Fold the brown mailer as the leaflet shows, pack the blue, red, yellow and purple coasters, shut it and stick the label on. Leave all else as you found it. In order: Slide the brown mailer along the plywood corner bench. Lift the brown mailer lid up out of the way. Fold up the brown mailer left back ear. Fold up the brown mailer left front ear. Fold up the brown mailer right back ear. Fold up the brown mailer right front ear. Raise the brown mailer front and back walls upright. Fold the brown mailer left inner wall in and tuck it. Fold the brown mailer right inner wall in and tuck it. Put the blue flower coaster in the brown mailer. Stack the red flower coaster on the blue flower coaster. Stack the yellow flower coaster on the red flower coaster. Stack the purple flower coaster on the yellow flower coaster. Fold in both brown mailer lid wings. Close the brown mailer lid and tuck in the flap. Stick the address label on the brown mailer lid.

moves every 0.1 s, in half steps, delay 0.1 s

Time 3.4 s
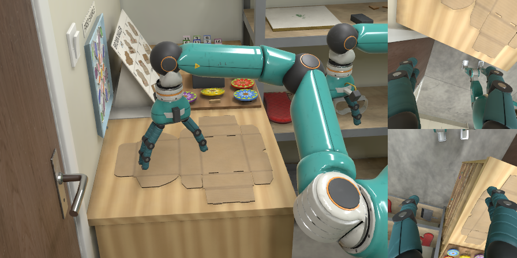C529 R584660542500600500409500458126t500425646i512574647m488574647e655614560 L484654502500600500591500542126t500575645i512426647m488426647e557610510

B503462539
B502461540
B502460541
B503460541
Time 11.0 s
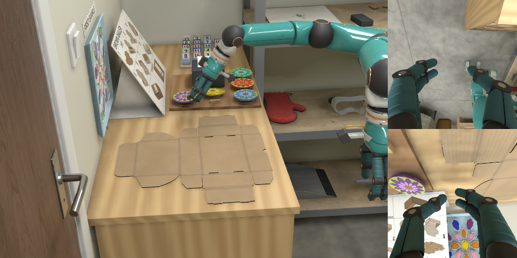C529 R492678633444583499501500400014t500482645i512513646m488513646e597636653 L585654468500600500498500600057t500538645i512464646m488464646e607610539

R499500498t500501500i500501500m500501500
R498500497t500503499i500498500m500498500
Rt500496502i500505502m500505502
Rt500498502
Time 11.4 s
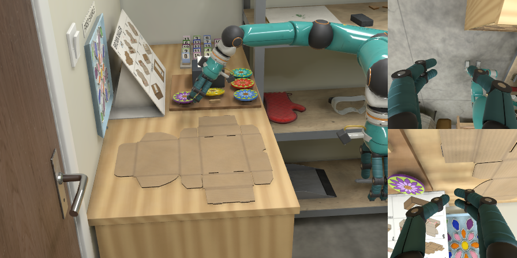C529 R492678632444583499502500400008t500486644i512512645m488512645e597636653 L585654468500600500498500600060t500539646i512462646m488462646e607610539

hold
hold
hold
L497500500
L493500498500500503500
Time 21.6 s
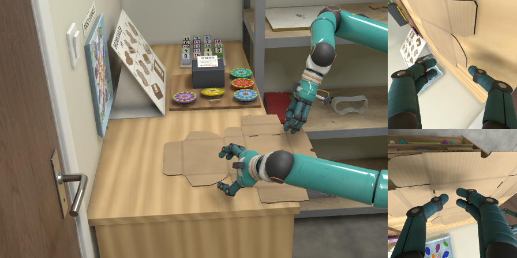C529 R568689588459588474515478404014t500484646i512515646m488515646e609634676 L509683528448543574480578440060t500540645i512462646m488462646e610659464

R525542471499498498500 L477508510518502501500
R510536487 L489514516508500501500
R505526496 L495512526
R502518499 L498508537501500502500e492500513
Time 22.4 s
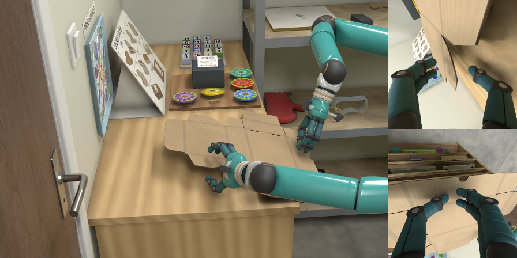C529 R573699583460588472516477404014t500484646i512515646m488515646e606638672 L504685540449534579478584451060t500540645i512462646m488462646e605664474

R494484499498500501500 L500484520
R489472498497498502500 L500486507
R469464489494496509500 L500492500
R446460478491496517500
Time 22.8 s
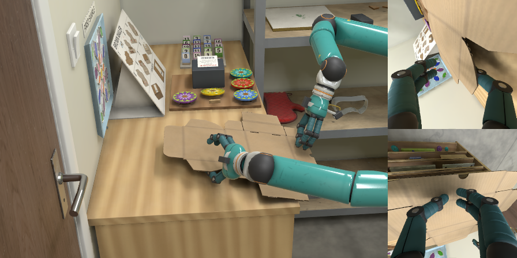C529 R571694582459586471517476405014t500484646i512515646m488515646e606637673 L504682544449534579479584451060t500540645i512462646m488462646e604662475

R424468470487494522500 L500500500
R412482464486492528500 Lt500499500
R420502468489494528500
R437520477493498523500e487528480
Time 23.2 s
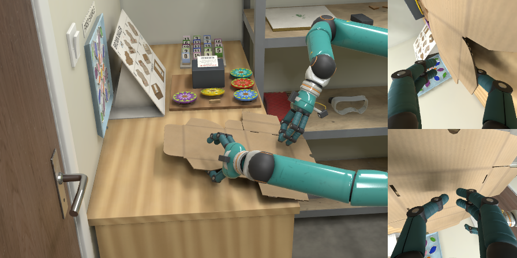C529 R556689576448577462525472407014t500484646i512515646m488515646e605639670 L504682544449534579479584451060t500540645i512462646m488462646e604662475

R463534488497500515500
R484540495
R496540501 L504498502498504504500
R501540502 L508494504498508507500
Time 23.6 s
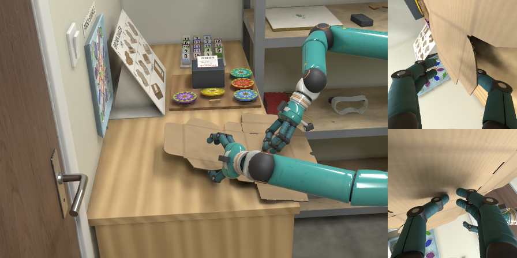C529 R546694573440569460530472409012t500486645i512515646m488515646e603645668 L504682544449534579479584450060t500540646i512462646m488462646e604662475

R504538499t500496501 L519486508495518516500
R504542499t500495502 L534480515493528523500
R504542499t500494502 L550474520493532528500t500497500
Rt500495502i500501501 L563466520494532532500t500496500e517502467
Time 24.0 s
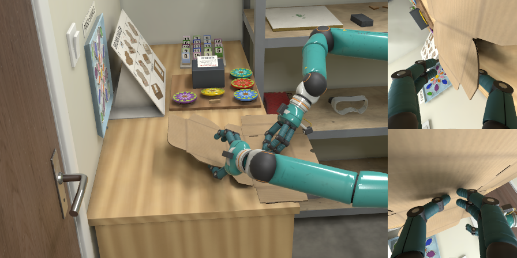C529 R546695573438567459530472409011t500488643i512516646m488515646e603647668 L510678546458531585459577452063t500542646i512462646m488462646e606664473

Rt500499501i500498500m500498499 L571464514496526531500t500495500
Rt500502500i500496500m500496499 L578464511496520528500
Rt500503500m500495499 L582470508497512525500t500494500
Ri500495499m500496499 L583480507498506524500e550500440
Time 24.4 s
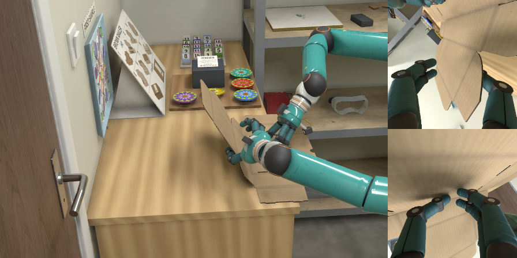C529 R546696573438567458531472409008t500489643i512516645m488512646e603647668 L527670549466526590435563458062t500541646i512462646m488462646e613664461

L585494506501502522500e554502442
Rt500499500i500497501m500500499 L584504504502502519500e554508449
Rt500498501i500499502m500502501 L578516503501502517500e550508457
Rt500497501 L558518504500500513500
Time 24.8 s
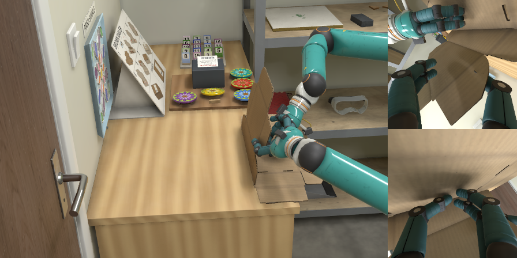C529 R546696573438567458530470409004t500491643i512515644m488510645e603647668 L545669550464521591425551458059t500538646i512462646m488462646e625665449

Rt500496502m500502501 L493504498501500494500t500497499
Ri500500502 L426486489502502476500
Rm500501500 L393490478502502466500t500499499
Rt500496502m500501500 L393502471501500464500t500501500e436484561
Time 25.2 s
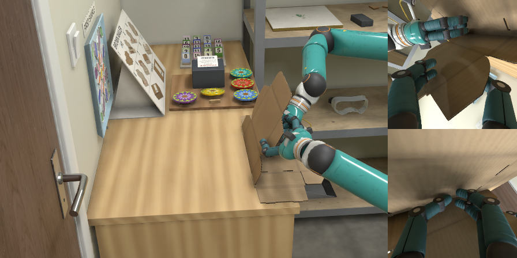C529 R546696573438566458530471409006t500490643i512515644m488512646e603647668 L540668549466523591428557459056t500535645i512462646m488462646e619665455

L406516456499500463500t500502500e446482558
Rt500495502m500501500 L421526439499498463500t500502500e456484554
L445536421501498464500t500502500e469486539
Ri500501502 L466536415501498469500t500502500e478486527
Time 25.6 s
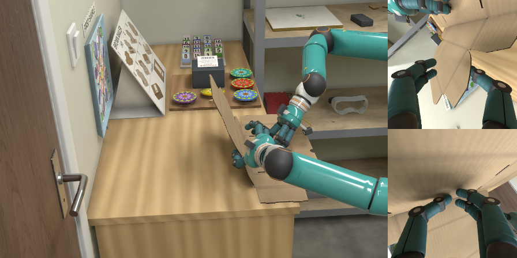C529 R546696573438567458530471409006t500491643i512515644m488513646e603647668 L522672538473530592447575460058t500537645i512462646m488462646e609661467

L482524443501498482500
Rt500496502i500500502
L496504498
hold
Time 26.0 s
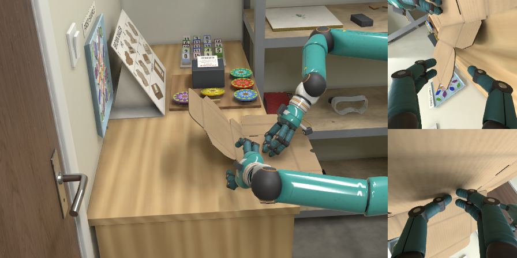C529 R546696573438567458530471409006t500491643i512515644m488513646e603647668 L520676528477532592456581461059t500539645i512462646m488462646e607660469

L500504497497500500500
L520518497491498492500
L540532497486496485500
L540544500489496488500
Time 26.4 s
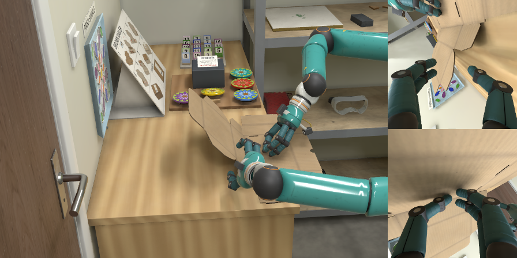C529 R546696573438566458530471409006t500491643i512515644m488513646e603647668 L523679528477537590459580456060t500539645i512462646m488462646e611660463

Rt500495502 L524546509494498492500
L507532532496500495500
Ri500501502 L503508550499500498500e492498509
L517484539503502500500e506490491
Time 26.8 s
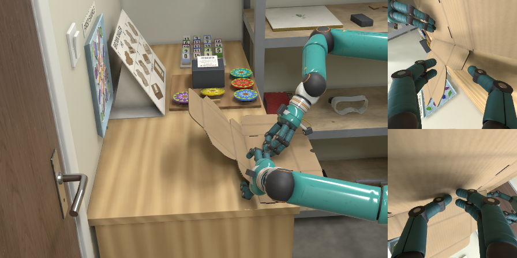C529 R546696573438567458530471409006t500491643i512515644m488513646e603647668 L528686532478543588464580452060t500539645i512462646m488462646e612662462

L536468521507502500500
L543466520507502500500t500500501
L540472533
L531482544
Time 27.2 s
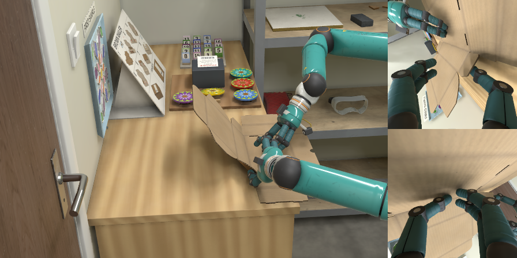C529 R546696573438567458530471409006t500491643i512515644m488513646e603647668 L536679539478539589463582455061t500541645i512462646m488462646e616660456

L522494556496500498500t500498500
L510506560492498499500e487482512
L500516560492496499500t500498500e480482520
L490524553492496499500
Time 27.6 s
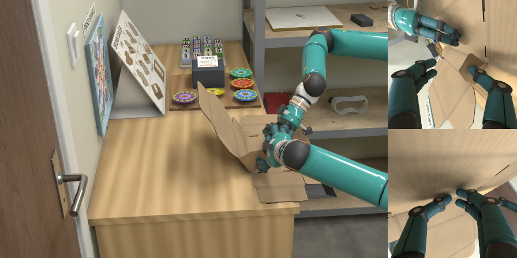C529 R546696573438567458530471409006t500491643i512515644m488513646e603647668 L540678551477543588464580452061t500540646i512462646m488462646e614657459

L482530546492496499500t500498500
L475530534494496499500
L476524518497498500500
L498498471503502500500
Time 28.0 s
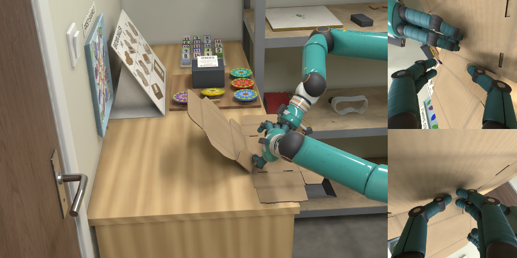C529 R546696573438567458530471409006t500491643i512515644m488513646e603647668 L537684560475547585466578447058t500538646i512462646m488462646e609658465

L520468424510504500500t500501499
R505538504506500491500 L530460401514502495500e555494433
R504538502506500485500i500500502 L535466408515498486500t500502500e556488438
R502536503507500477500 L552472430516492475500e560482440
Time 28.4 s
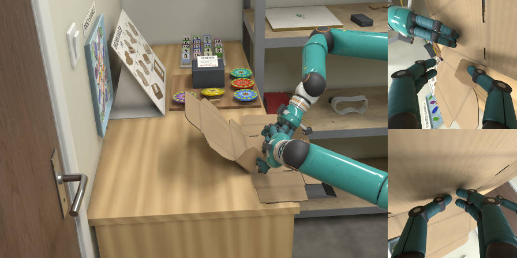C529 R546696573439567458530470409006t500491643i512515644m488513646e603647668 L541679546477542588466581452059t500538645i512462646m488462646e616658456

R501534502508502471500t500495502 L573478454516488465500e570478439
R500530500507502467500 L591488481515486463500e570466444
R500528500505502464500 L605502503510484467500
R499526498505502464500 L609514518507482472500
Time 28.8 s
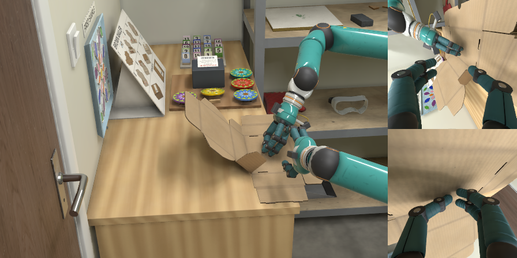C529 R545696573453579460524467409005t500492642i512516645m488513646e601643665 L559674536477537590493592461060t500540646i512462646m488462646e635649440

R499524498505502464500e486494468 L606520527506484478500
R498522497505500464500 L591542534503486485500
R498520497503500465500t500492504 L570560539502488493500
R498520497502500463500m500501500 L542574541502492496500
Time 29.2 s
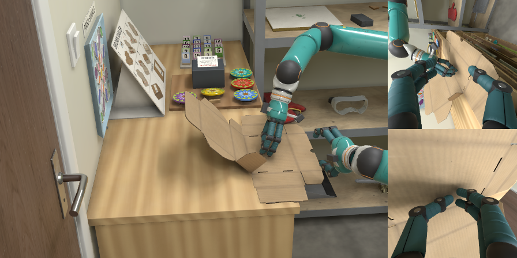C529 R544696573474589462514464408003t500494641i512515646m488513646e598641658 L581681543471538588511593464060t500540646i512462646m488462646e644644435

R498518497502500466500t500488506m500502501 L509576538502496499500
R501518494501498479500t500486507 L468550537500498500500
Rt500484507 L441512535
Rt500483507 L454474522499506498500e463494521
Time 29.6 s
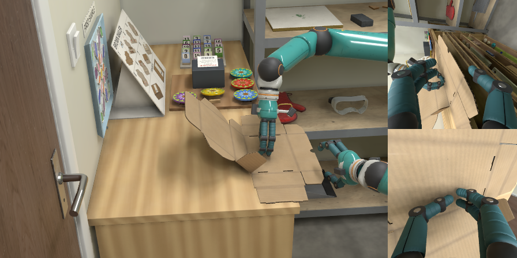C529 R543696573491592462507462408005t500493642i512515646m488515647e596642653 L580693551468537587512593465060t500540646i512462646m488462646e634650441

Rt500481507 L476454505499510498500
Rt500480507 L480444497498512501500t500499500
Rt500479507 L470444497500514503500t500497500
R506526501t500477507 L456452498501514502500t500495500
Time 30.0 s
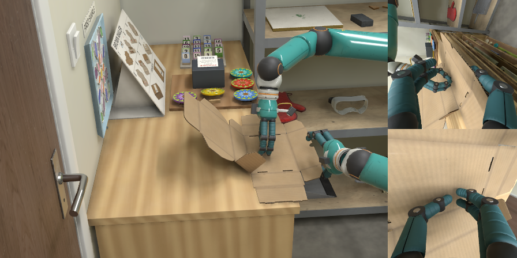C529 R543695573490592461508462408007t500491642i512515646m488515647e596642653 L574683553475538589510593464064t500543646i512462646m488462646e631649442

Rt500476507 L446464498501512502500t500494500
Rt500476507 L442478499500510503500t500493499
Rt500475507 L449490496500508503500t500492499e473508521
Rt500474507 L497502480500500503500t500491499
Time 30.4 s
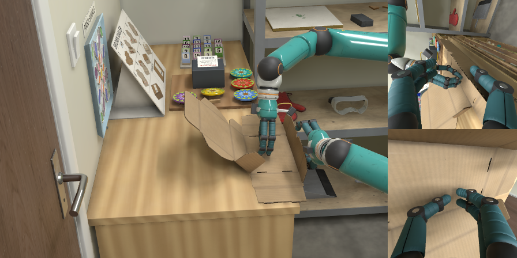C529 R543695572490592461508462408009t500489643i512515646m488515647e596642653 L565678553484538591508593463064t500543646i512462646m488462646e625652447

Rt500474507 L547516456
Rt500473507 L555534433501506502500t500496500
L537540424500518500500t500499500e554540472
Rt500473506 L517528449500514500500t500501500e530536487
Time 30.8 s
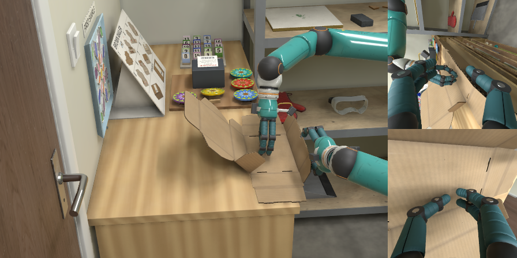C529 R543695572490591461508462408011t500487644i512515646m488515647e596642652 L572682542486537592506593463055t500534645i512462646m488462646e637655439

L504512482t500504500e509510496
L499504498500502500500
Lt500504500
Rt500473506 L497500500497502500500
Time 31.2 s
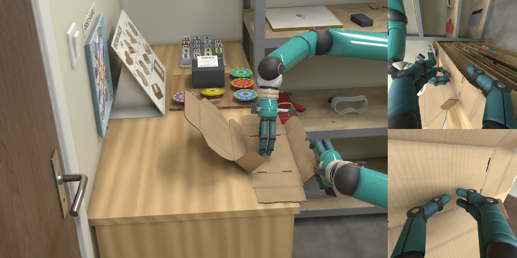C529 R543695572490591461508461408011t500487644i512515646m488515647e596642652 L574684538490537592504593463058t500537645i512462646m488462646e638656439

L492504496487510500500
Rt500473506 L481502495482516499500
L466486498489512498500t500500501
L455470507500504500500
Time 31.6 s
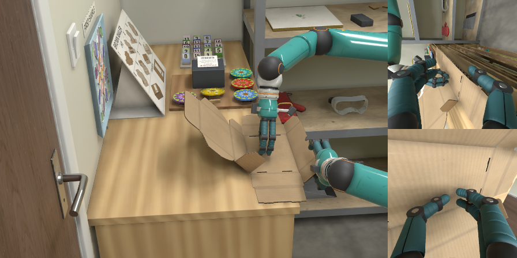C529 R543695572490591461508461408011t500487644i512515646m488515647e596642652 L571684537498545589501589455060t500539645i512462646m488462646e632655442

L452466519506500501500
L454470532
L461482545497500500500
L468494554494500499500e456494538
